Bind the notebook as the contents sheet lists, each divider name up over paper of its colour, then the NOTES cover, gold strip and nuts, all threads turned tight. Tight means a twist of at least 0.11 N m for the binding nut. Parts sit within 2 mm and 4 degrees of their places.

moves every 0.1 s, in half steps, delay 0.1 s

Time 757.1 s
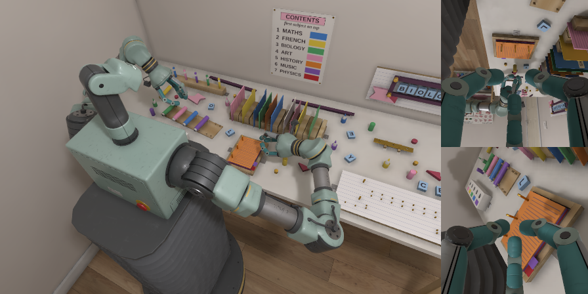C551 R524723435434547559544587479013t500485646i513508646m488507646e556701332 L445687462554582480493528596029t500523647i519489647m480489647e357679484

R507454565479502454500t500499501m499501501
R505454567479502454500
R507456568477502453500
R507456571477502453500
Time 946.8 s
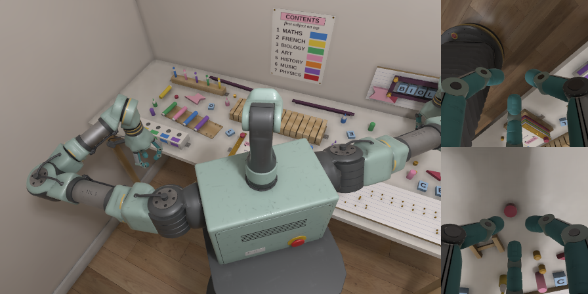C551 R681737442500600500522500402029t500477646i520511646m481511647e649662381 L419701400500600500430500572029t500523647i519489647m480489647e371660352

hold
R497518500
R496542504
R496560504500498500500
R497566503
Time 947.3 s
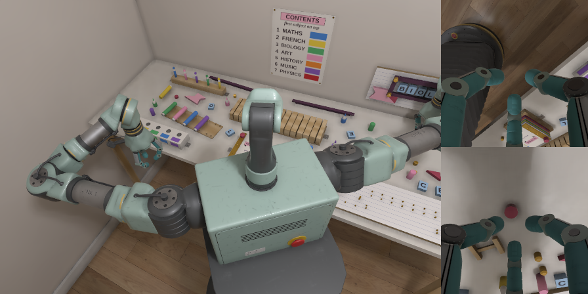C551 R681740443500600500522500402029t500477646i520511646m481511647e648664383 L419701400500600500430500572029t500523647i519489647m480489647e371660352

R499558499
R499548499
R499530496
hold
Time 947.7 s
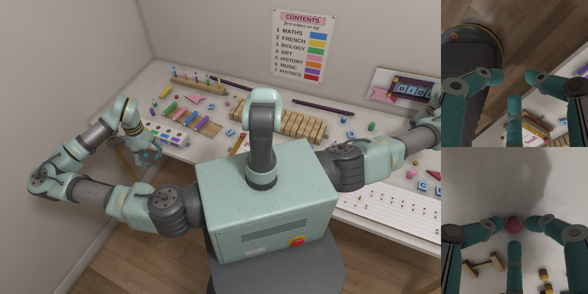C551 R681750443500600499522499403029t500477646i520511646m481511647e647667386 L419701400500600500430500572029t500523647i519489647m480489647e371660352

R497504497
hold
hold
hold
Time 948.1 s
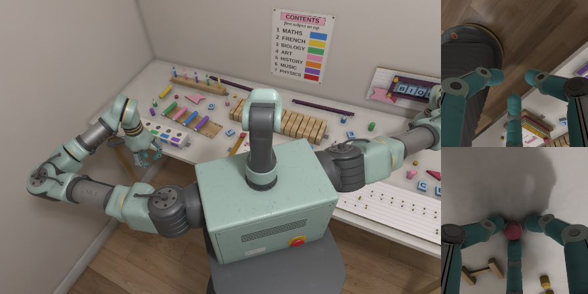C551 R681751443500600500522500403029t500477646i520511646m481511647e647668386 L419701400500600500430500572029t500523647i519489647m480489647e371660352

Rt500504500i497498500m504498500
Rt500505500i496498500
Rt500505500i496498500m505497500
Rt500505500i496498500m505497500
Rt500505500i496498500m505497500
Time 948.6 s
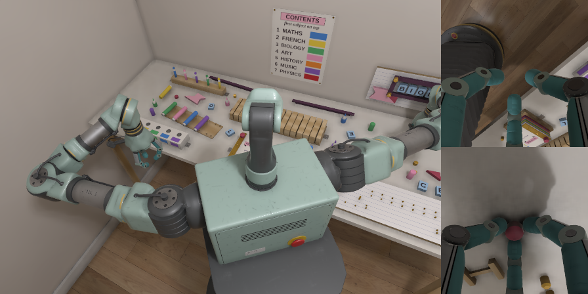C551 R681751443500600500522500403020t500482647i517510646m484509647e647668386 L419701400500600500430500572029t500523647i519489647m480489647e371660352

Rt500501500i499500500m501499499
Rt500505497i493496496m507495495
Rt500510495i487492493m513492492
R499496499t500513493i484490490m517490490
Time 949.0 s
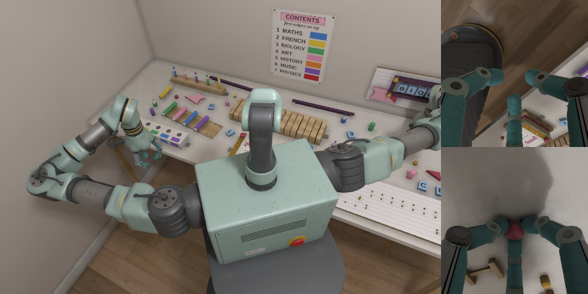C551 R681751443500600500522500403017t500483647i515509646m486508646e647668386 L419701400500600500430500572029t500523647i519489647m480489647e371660352

R500484497i485491491
R499470496
R499446496
R497424497
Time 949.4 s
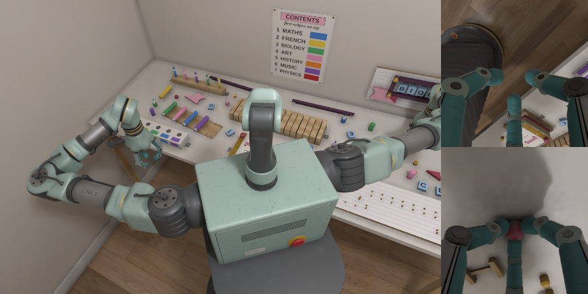C551 R681749443500600499522499403016t500484646i515508646m486508646e647666385 L419701400500600500430500572029t500523647i519489647m480489647e371660352

R499400499
R499384499
R497378497
R499380496
